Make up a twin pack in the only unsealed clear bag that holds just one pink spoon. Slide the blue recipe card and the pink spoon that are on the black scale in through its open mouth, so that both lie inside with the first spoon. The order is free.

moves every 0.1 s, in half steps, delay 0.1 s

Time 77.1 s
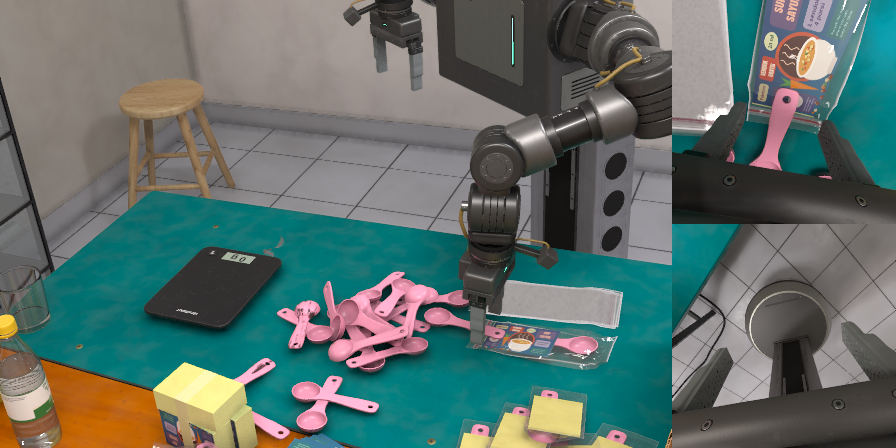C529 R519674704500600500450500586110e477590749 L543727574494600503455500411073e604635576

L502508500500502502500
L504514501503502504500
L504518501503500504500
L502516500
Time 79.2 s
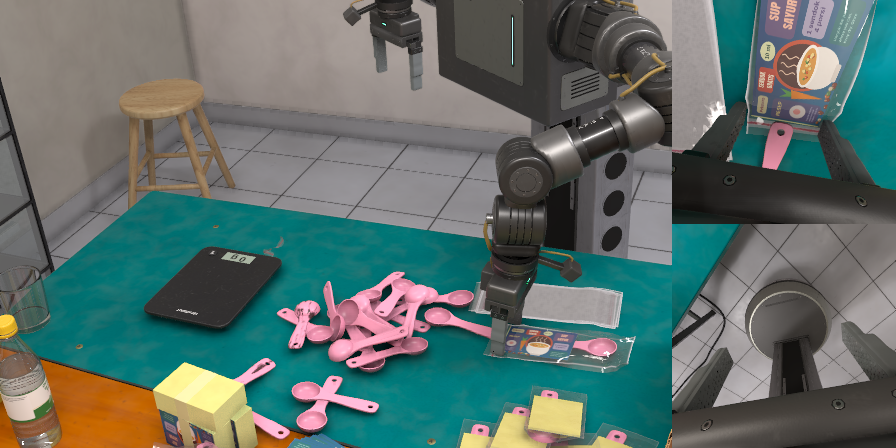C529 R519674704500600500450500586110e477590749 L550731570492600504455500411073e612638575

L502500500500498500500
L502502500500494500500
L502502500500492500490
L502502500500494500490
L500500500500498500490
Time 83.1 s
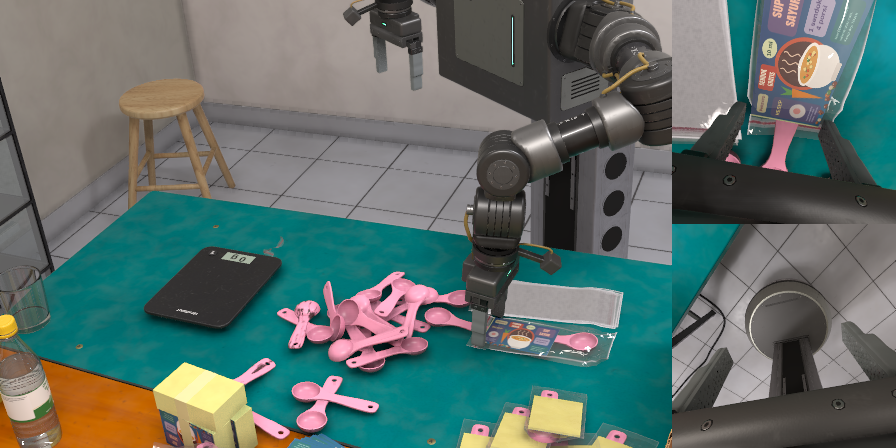C529 R519674704500600500450500586110e477590749 L544729575492600504452500412074e606637575

L470474515494504491500
L451486524491506483489
L436494529488508478500e377470526
L430498532486510476492
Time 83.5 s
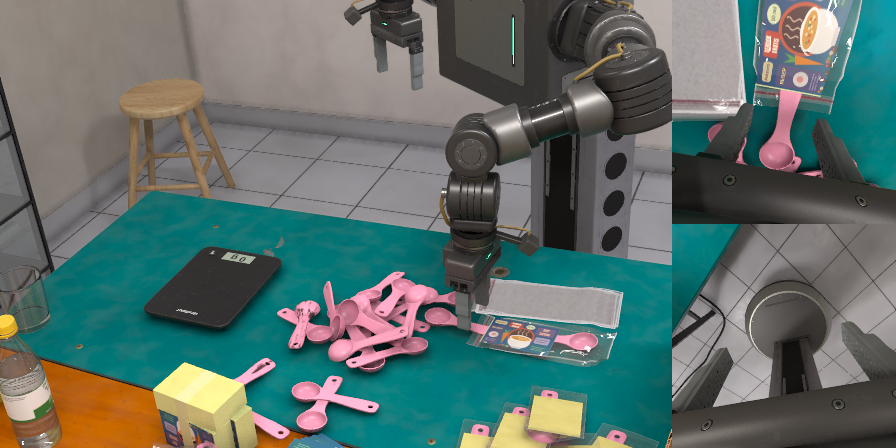C529 R519674704500600500450500586110e477590749 L536724579500600500450500414061e596633576

L430500532484510476500
L446500527487508482500
L472500515
L494500503
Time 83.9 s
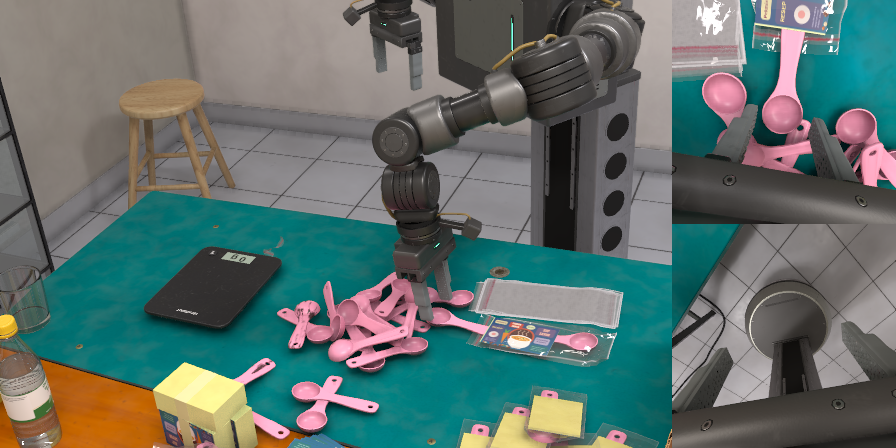C529 R518674704500600500450500586110e477590749 L524724585514599490444500417053e570630585

L502500500500500500500
hold
L498502500
L500510500
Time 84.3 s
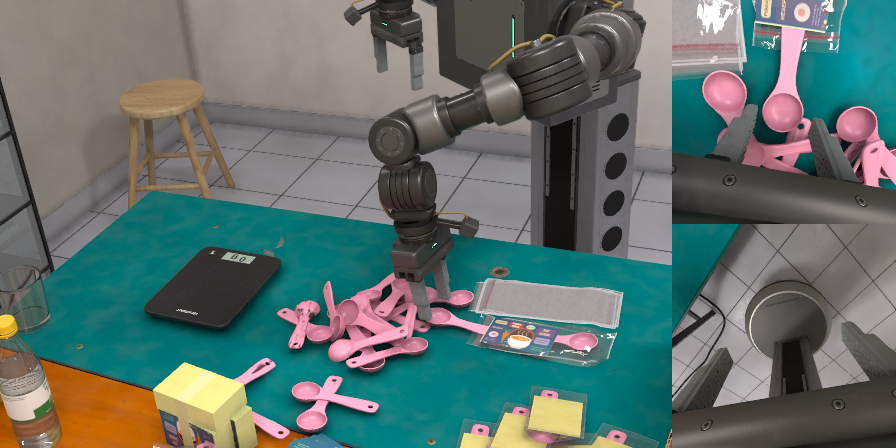C529 R519674704500600500450500586110e477590749 L524724585514598490444500417053e568630586

L502518502
L504522501
L502520500
L500512500
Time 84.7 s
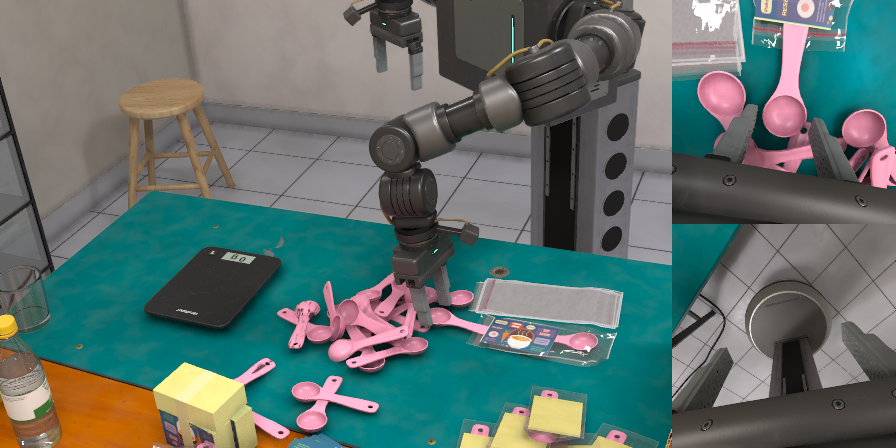C529 R519674704500600500450500586110e477590749 L524728585514598490444500417053e568632586

hold
L500500500
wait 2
L500500500500502500497
hold
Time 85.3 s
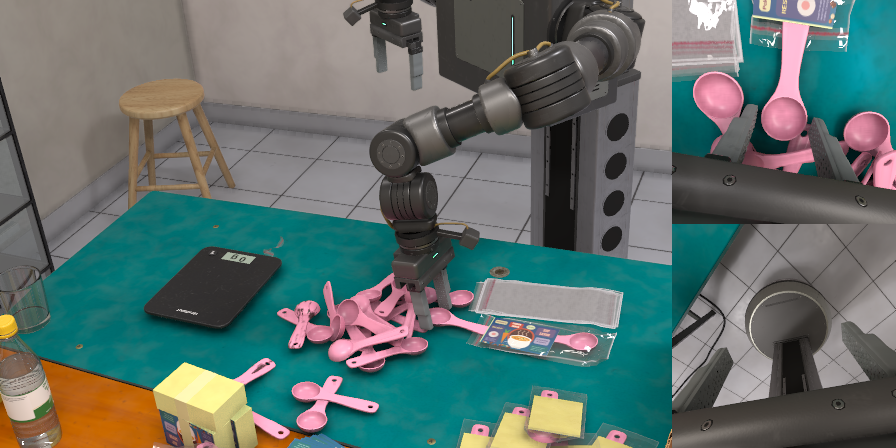C529 R519674704500600500450500586110e477590749 L524729585514598490444500417053e567633586

hold
L500498502500500500497
hold
L500500500500500500497
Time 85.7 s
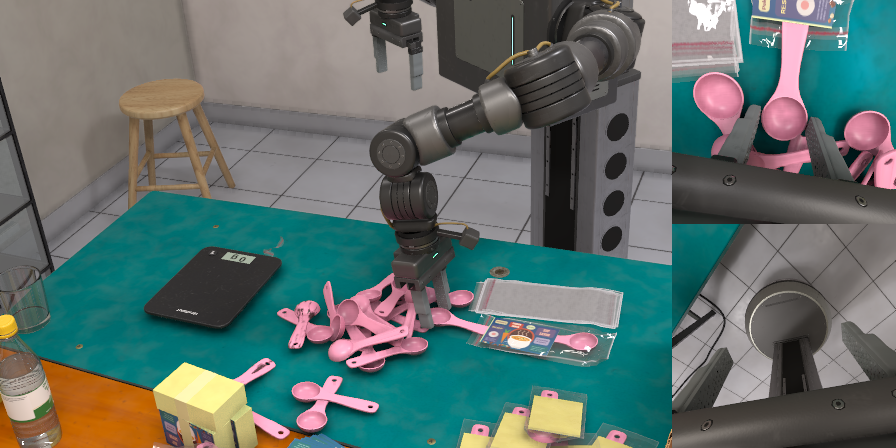C529 R519674704500600500450500586110e477590749 L524729585514598490444500417047e568633586

hold
L500500500500500500497
hold
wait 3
L502498500500510500500
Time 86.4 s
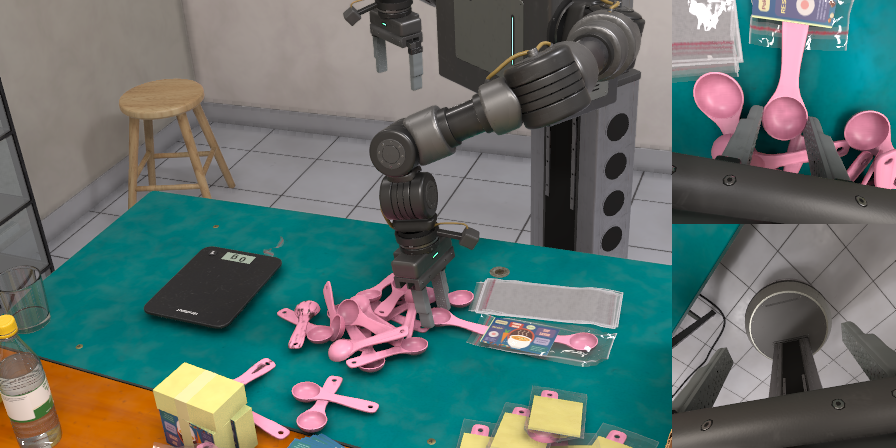C529 R519674704500600500450500586110e477590749 L524729585514598490444500417042e568633586

L504496497500520500500
L506496497500522502500
L507496495501520504500
L514494488499510506500
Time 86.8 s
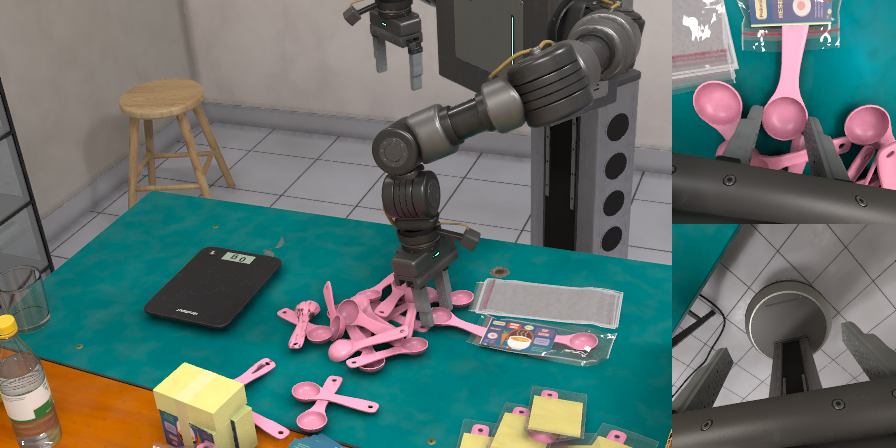C529 R519674704500600500450500586110e477590749 L525729584513599488435499424042e569632585

L519494483497500507500
L523494480497492509500
L523494482497492509500e537490488
L523496480497492507500e537494488
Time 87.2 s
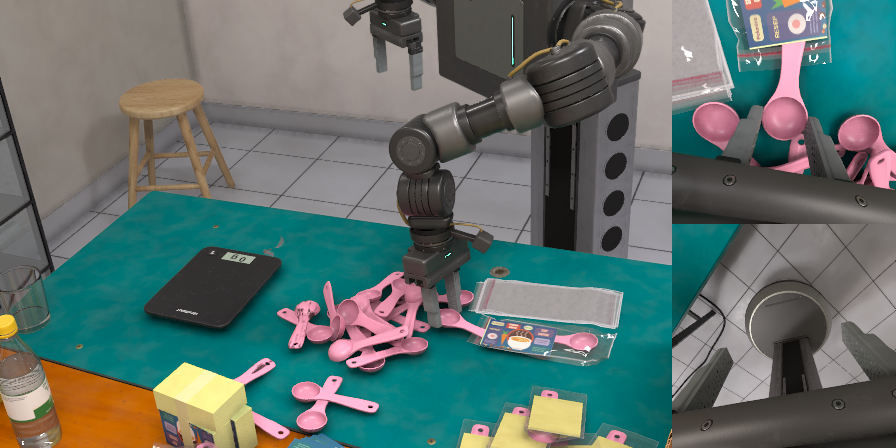C529 R519674704500600500450500586110e477590749 L528728581508599487433495426042e576632582

L523496480497490505500e529498491
L525498480498490502500
L523496480498492502500
L514498488498496502500
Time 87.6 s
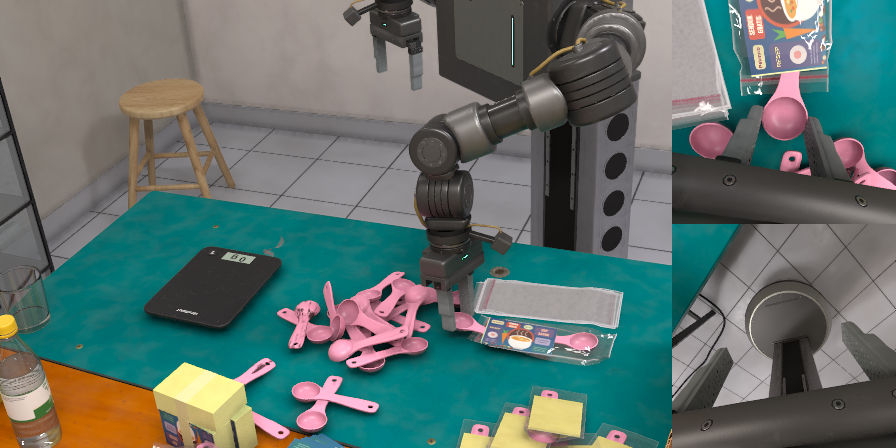C529 R519674704500600500450500586110e477590749 L533727577505599485439491421042e583631580

hold
hold
hold
hold
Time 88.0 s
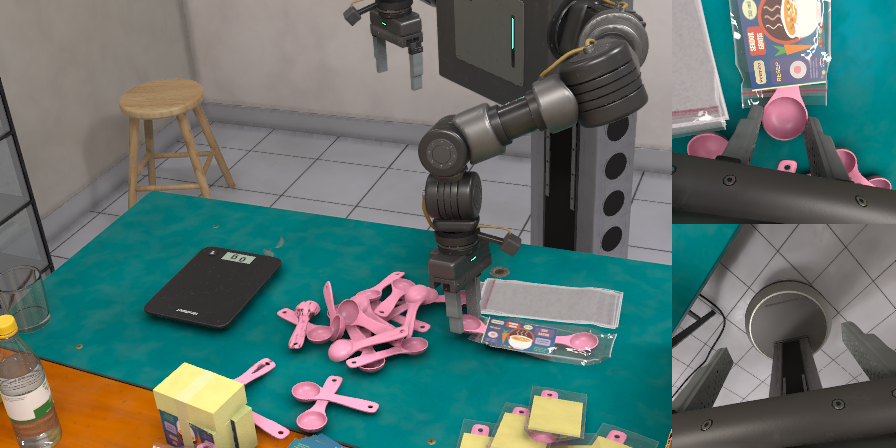C529 R519674704500600500450500586110e477590749 L535727575504599485440490420042e586631579

L511500494500498500500
L520500489500498498500
L526502484497498496500
L526504484497498496500
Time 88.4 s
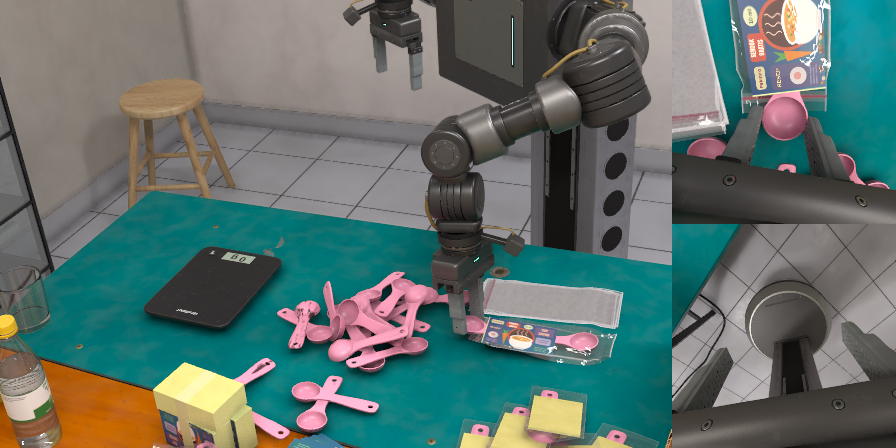C529 R519674704500600500450500586110e477590749 L537727574505599485441491420042e587631579

L526506486499498494500
L524504486501498494500
L517504491
L508502497500498498500
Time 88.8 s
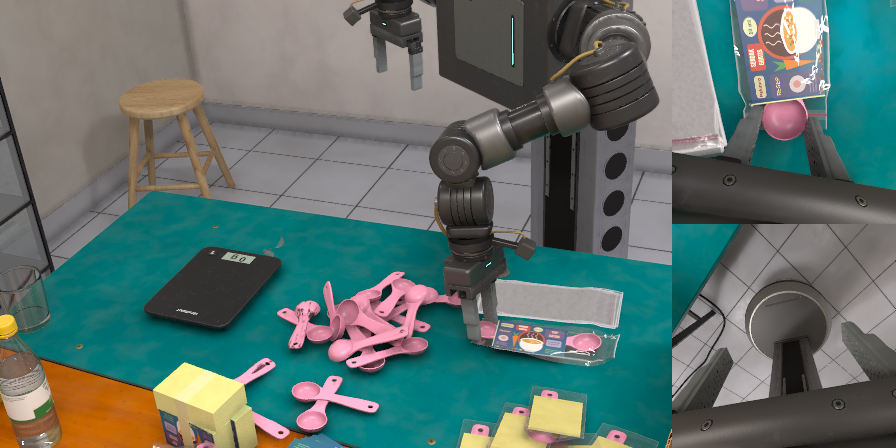C529 R519674704500600500450500586110e477590749 L542728571508598484442492419042e589632578

hold
hold
L500498500
hold
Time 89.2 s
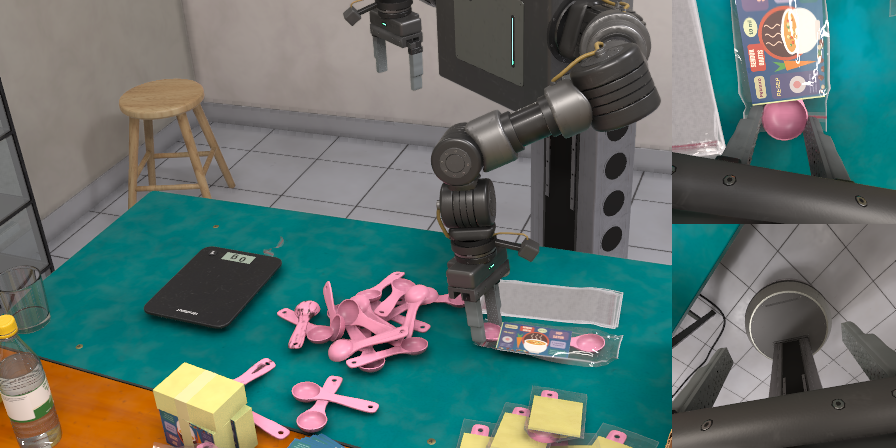C529 R519674704500600500450500586110e477590749 L543728571509598484442493419042e590632578

hold
hold
L500498500
hold
hold
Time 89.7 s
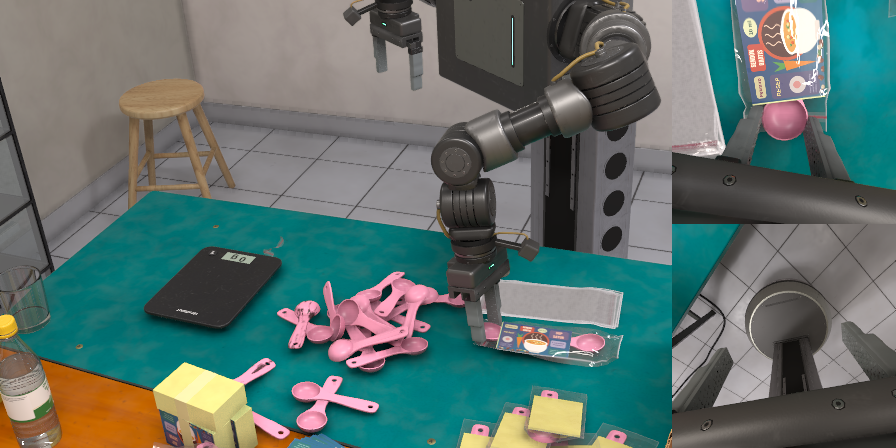C529 R519674704500600500450500586110e477590749 L543728571509598484442493419042e590632578

hold
L500502500505502495490
L500506500511502490508
hold
